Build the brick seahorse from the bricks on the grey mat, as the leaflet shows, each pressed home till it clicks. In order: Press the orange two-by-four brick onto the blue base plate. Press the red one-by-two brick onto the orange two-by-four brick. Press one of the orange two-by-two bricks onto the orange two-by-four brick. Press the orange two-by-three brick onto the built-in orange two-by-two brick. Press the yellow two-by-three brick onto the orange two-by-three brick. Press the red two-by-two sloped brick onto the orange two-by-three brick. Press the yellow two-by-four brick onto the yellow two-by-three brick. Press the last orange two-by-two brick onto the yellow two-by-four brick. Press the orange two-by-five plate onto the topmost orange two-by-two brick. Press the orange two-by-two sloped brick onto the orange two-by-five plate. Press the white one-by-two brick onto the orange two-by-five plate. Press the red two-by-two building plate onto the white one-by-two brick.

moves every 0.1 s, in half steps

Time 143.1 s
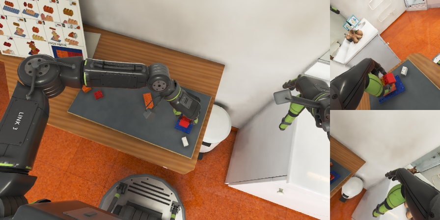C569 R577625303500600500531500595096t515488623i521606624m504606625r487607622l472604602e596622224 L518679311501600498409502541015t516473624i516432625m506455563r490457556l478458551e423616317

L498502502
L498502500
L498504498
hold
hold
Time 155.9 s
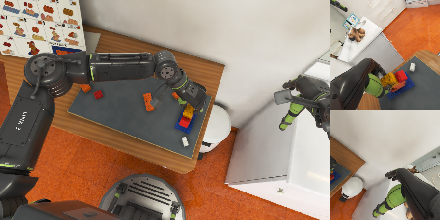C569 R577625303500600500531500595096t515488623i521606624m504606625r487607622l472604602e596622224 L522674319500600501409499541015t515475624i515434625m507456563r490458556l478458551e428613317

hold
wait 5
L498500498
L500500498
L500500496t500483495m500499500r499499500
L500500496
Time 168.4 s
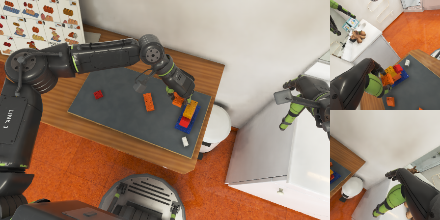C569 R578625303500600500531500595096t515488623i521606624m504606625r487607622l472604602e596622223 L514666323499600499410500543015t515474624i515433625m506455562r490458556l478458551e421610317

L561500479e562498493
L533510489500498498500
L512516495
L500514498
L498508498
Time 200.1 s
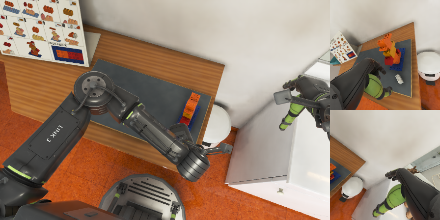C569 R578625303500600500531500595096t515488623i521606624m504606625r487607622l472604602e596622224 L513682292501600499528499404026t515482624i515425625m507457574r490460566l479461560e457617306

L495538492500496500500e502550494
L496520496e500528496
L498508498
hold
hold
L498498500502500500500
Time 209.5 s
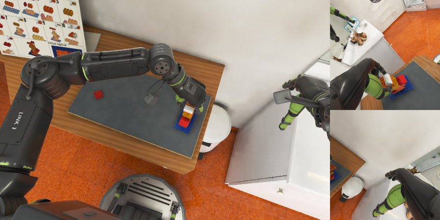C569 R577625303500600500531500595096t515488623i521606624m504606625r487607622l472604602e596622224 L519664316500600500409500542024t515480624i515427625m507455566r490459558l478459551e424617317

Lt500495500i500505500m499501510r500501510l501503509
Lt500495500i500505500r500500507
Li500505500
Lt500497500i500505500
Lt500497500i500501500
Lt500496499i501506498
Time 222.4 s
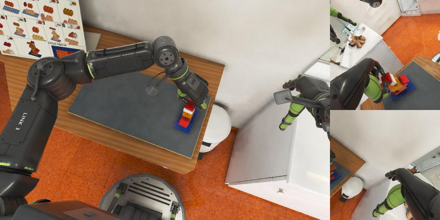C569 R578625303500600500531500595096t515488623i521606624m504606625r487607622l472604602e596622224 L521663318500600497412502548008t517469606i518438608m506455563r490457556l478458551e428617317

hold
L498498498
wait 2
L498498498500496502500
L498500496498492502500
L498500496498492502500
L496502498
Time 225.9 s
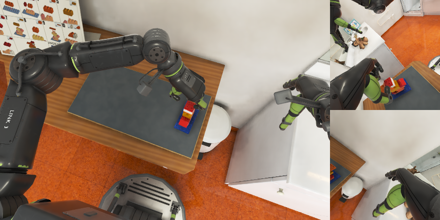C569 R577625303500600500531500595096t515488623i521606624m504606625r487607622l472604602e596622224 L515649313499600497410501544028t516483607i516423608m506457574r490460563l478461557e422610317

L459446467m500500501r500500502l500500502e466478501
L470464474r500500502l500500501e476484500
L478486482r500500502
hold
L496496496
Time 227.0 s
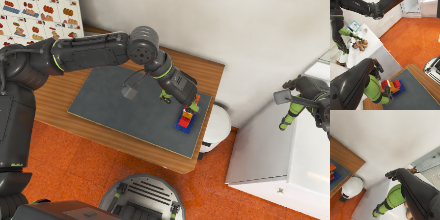C569 R577625303500600500531500595096t515488623i521606624m504606625r487607622l472604602e596622224 L509643308499600496410501544028t516483607i516423608m506457574r490460566l478461559e415606317

done
